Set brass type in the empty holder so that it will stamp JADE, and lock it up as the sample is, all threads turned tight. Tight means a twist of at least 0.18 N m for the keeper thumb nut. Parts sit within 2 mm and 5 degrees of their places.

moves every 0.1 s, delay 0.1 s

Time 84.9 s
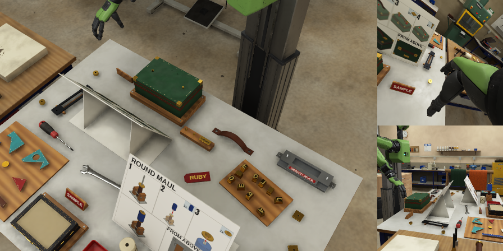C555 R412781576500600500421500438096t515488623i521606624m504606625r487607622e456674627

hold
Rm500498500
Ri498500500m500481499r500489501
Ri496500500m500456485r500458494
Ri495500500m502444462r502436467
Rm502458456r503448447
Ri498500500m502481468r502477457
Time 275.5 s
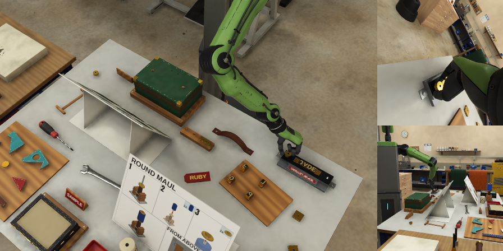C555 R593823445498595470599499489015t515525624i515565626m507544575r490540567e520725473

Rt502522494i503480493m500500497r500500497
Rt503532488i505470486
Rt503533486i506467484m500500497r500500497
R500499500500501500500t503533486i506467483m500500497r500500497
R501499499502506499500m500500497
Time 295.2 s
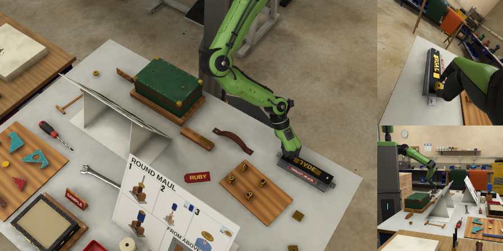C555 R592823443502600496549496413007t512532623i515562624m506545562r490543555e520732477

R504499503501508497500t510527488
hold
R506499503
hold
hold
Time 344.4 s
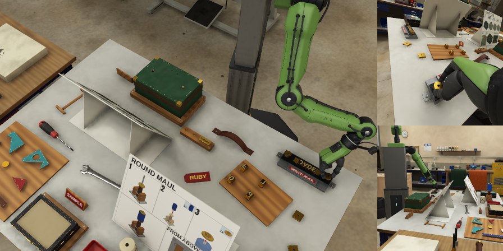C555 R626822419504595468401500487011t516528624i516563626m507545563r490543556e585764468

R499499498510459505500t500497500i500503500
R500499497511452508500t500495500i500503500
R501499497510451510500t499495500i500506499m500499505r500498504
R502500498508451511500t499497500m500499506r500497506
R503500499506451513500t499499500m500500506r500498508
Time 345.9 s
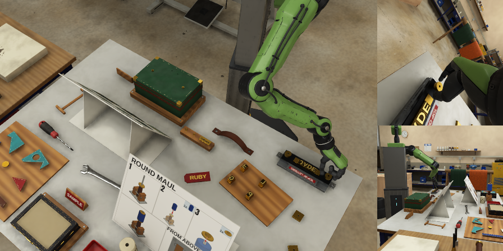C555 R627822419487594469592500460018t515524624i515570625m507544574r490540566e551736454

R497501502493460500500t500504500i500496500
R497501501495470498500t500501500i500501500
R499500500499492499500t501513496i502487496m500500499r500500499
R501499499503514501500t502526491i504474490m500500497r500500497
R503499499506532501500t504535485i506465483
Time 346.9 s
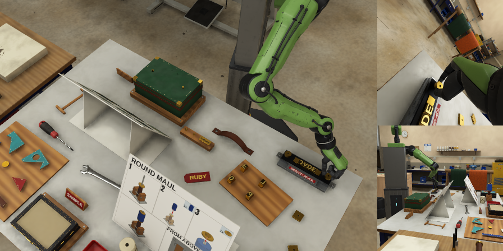C555 R627822419483596479574498433008t515531624i516563625m507544569r490540561e552738455

R499498498504547491500t502523492i504475490m500500497
R498499498503547490500t502520493i503477491m500500497r500501498
R497499499502547489500t502518494i503480492m500500497r500501498
R497499500500547488500t502516495i502481493m500501498
R496499500498547487500m500501498r500501499
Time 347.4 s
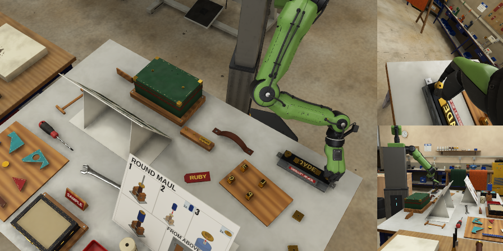C555 R627822419492600497497497400008t515531624i515564625m507544564r490541557e561751462

R496499501496547487500t502518494i504477492r500502499
R496499502494547488500t502522492i505475490
R497499503493547489500i505474490
R498499503491547490500i502475490
R500499502490545492500t505527489i496472486
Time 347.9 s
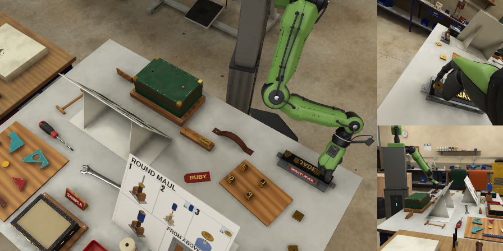C555 R626822419509599486421498439007t513531623i527561625m507545562r490543556e572760466

R500499502490541494500t510532486i496468483
R500500504491534496500t511530488i501469485
R500499504494520498500t509526490i503474488
R500499503t504522492i503479492
Rt500518494i502484494
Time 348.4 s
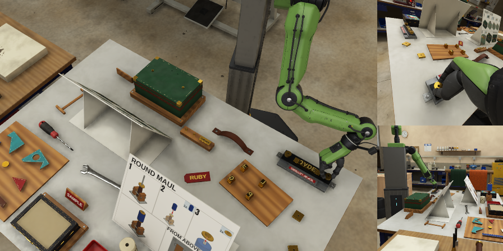C555 R626822419503594467400500492009t519529624i515562625m507545562r490543556e586764468

Rt499515496i502487496
Rt499510497i501491497
R500499501501495500500t500504499i500497499
R500499501503488501500t501500500i500501500
R499498499507473503500t500498500i500501500
R499498498511459505500t500497500i500502500
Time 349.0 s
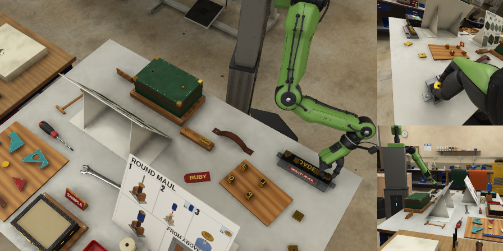C555 R626822419504595469401500485011t519528624i515563625m507545562r490543556e584764468

R500499497511452508500t499496500i500503500
R501500498510450510500t497494500i500506500m500499505r500498504
R502500498508451512500t497496500m500499506r500497506
R503500499506451513500t497499500m499500507r500498508
R503500500504451513500i500501500m499500506
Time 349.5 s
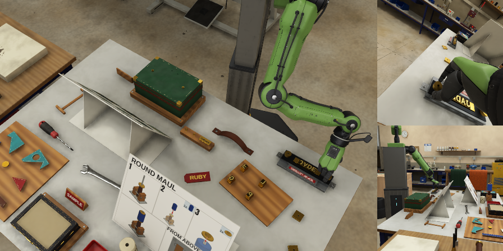C555 R626822419504600493446497416020t517522625i515570625m507544566r490541559e568757465

R503500501502451514500m500500505r500500504
R502500501500452513500m500499504
R502501502498452512500t499500500m500500502
R501501503497452511500m500500501r500500501
R501501503496451510500m500500501
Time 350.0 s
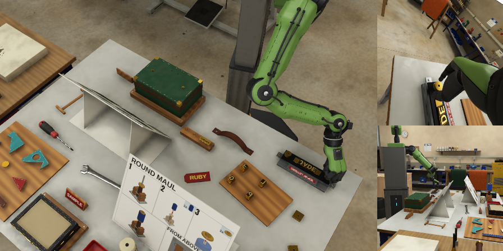C555 R626822419484598491533497406020t516522625i515571625m506543573r490540565e557748460

R500501503495451508500
R499501503494451506500t500505500i500496500
R498501503493452505500i500495500
R497501503493453503500t500505500i500495500
R497501502494459500500t500505500i500494500
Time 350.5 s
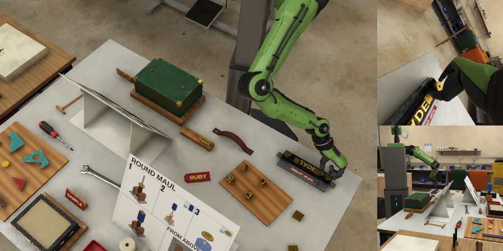C555 R627822419489594467595500468015t515526625i515569626m506543574r490540566e550733452

R497501501495470498500t500501500i500499500
R499500500499492499500t500510497i501490497m500500499r500500499
R501500499503514501500t502522492i504478492m500500497r500500497
R503499499506532501500t504533486i506468485
R503499499507542499500t504534485i506467484m500500497r500500497
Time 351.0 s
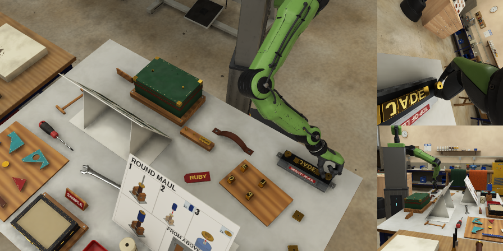C555 R626823419498592461600500495008t515531624i516564625m506543572r490540564e550730451

R503498498507547497500t504534484i505466483m500500497r500500497
R502498498507548495500t504533485i506467484m500500497
R501498498506547493500t504531486i505469485m500500497r500500497
R500498498505546492500t504529488i504471487m500500497r500500497
R499498497504546491500t505526490i504473489m500500497
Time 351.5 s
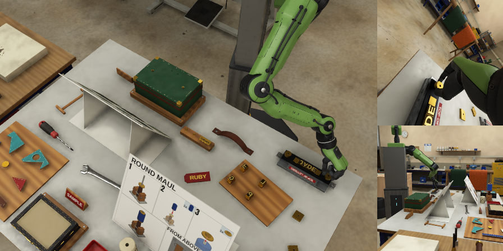C555 R627822419483597481568498427007t514531624i517564625m507543568r490540561e553741457

R498498498503547490500t505525491i503475490m500500497r500501498
R497498499502547489500t505523491i504476491m500500497r500501498
R497499499500546488500t503521493i502478492m500501498
R498499499498546487500t506523491i495474489r500501499
R497499500496547488500t508527489i500471487m500501499
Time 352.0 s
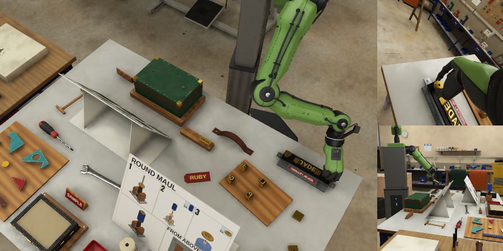C555 R626822419495600497488497401007t513532624i521564626m507544564r490541557e562753463

R497499502494547488500t506525490i500474489m500501499r499501499
R498499502493546489500t509528488i495472486r499501499
R497499503491547491500t509527489i501473488
R498499504490546492500t507524491i501476490
R500499504489541494500t503521492i502481492
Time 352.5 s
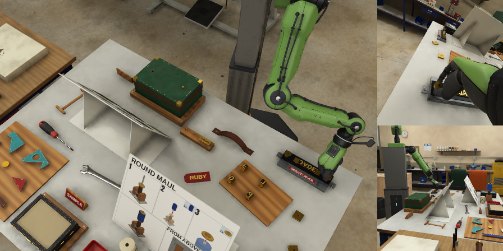C555 R626823419509598483416498446009t518530624i516563625m507545563r489543556e575761467

R501499503490534496500t500518494i503484495
R501499502494520498500t498516495i502486496
Ri502487496
hold
Rt500515495
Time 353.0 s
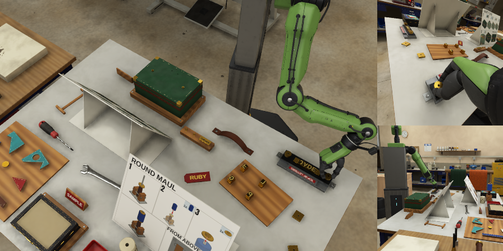C555 R626823419503594467400500492009t519530624i515563625m507545563r489543556e586764468

R499499502500499500500t500512497i502490497
R499498501501495500500t500504499i501497499
R498498500503488501500t500499500i500501500
R498498499507473503500t500498500i500502500
R499498498510459505500t499498500i499504500
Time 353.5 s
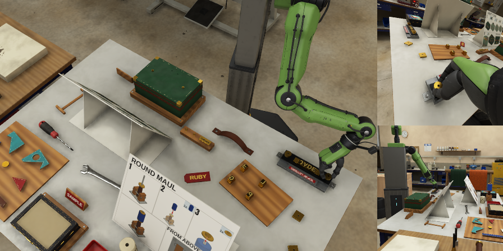C555 R626822419505595469401500484012t519528625i516564625m507545563r489543556e584764468

R500498497511452508500t499497500i499504500
R501499498510451510500t497495499i500505500m500499505r500498504
R502500498508451512500t497496499m500498507r500499505
R503500499506451513500t497498500m500499508r500500507
R503500500504452514500i500501500m500500506r501499506
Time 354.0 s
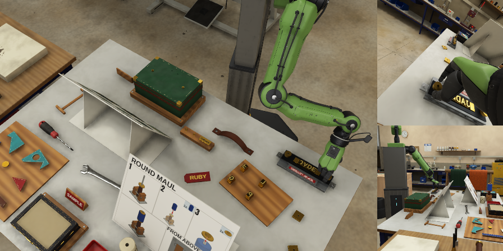C555 R626822419504600493446497416019t517523624i515570625m507544567r489541559e568757465

R503500501503452514500m500500505r501499505
R502501501500451513500m500500502
R502501502499451512500m500500502
R501501503497452511500
R501500503496452509500
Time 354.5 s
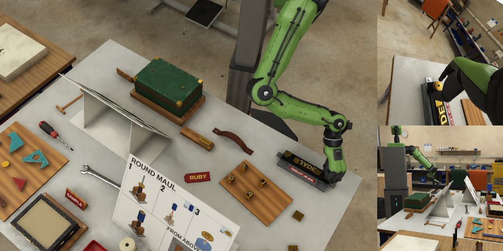C555 R626822419484598491534497406020t516522625i515571625m507543573r490541565e557748460

R500500503495451508500
R499501503494451507500t499505500i500496500
R498502503493452505500i500495500
R497501503493453503500t500505500
R497501502494459500500t500505500i500495500
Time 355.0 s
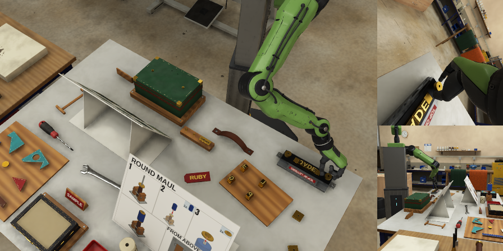C555 R627822419489594467595500468015t515525625i515568625m507543574r490541565e550733452

R497502501495470498500t500505500i500495500
R499501500499492499500t501508498i501492498m500500499
R501500499503514501500t502521492i503479492m500500497r500500498
R503499499506532501500t503531487i506469486r500500497
R503499498507543499500t503528488i505473488m500500497
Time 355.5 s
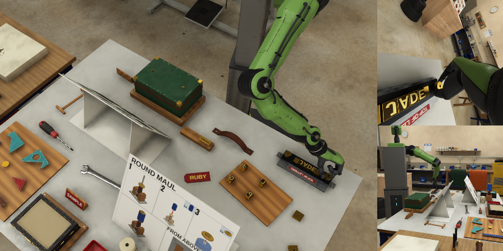C555 R626823419498592461600500495008t515531624i515564625m507544572r490541564e550730451

R502498498507547497500t503530488i506470487m500500497r500500497
R501498498507547495500t503529488i506471487m500500497r500500497
R500499497506547493500t503528489m500500497
R499498497505547492500t503526490i505474489m500500497r500500497
R499498498504547491500t502523491i504476490m500500497
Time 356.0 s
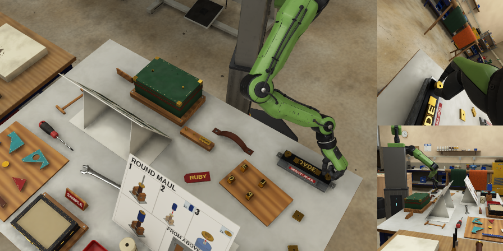C555 R627823419483597481568498427007t515531624i515564625m507544569r490541560e553741457

R498499498503546490500t502521492i504477491m500500497r500501497
R497498498501546489500t502520493i504478492m500500497
R496498499500547488500i504479492
R496499500498547488500t502519493m500501498r499501499
R496499501496547488500i503479493
